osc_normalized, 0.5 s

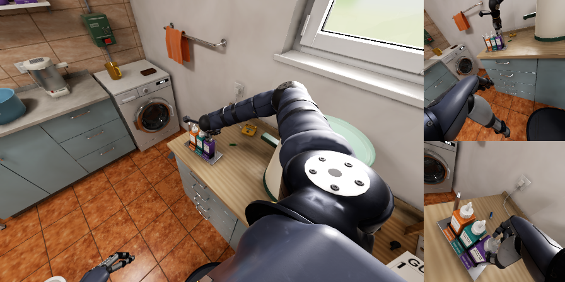R 555 -467 151, 6 3 -100, 47 -88 0, 23, tips 15 20 124, 15 71 125, 7 44 69, -10 41 63, -21 40 56. L 303 120 146, -18 -29 -94, -66 74 -10, 96, tips 15 12 123, 21 -106 124, 4 -106 125, -13 -107 122, -28 -104 102. Base. Head -44 47. Camera 107 -55 776, 49 -47 -73, -69 -72 0

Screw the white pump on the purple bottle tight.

[0.001, 0.001, 0.062, 0.000, 0.000, 0.000, 0.53, 0.000, 0.000, 0.000, 0.004, 0.010, 0.000, 0.000, -0.007, 0.038, 0.001, -0.002, 0.026, -0.001, -0.007, 0.019, 0.000, 0.000, 0.000, 0.000, 0.000, 0.000, -1.00, 0.000, 0.000, 0.000, 0.000, 0.000, 0.000, 0.000, 0.000, 0.000, 0.000, 0.000, 0.000, 0.000, 0.000, 0.000, 0.000, 0.000, 0.000, 0.000, 0.000]
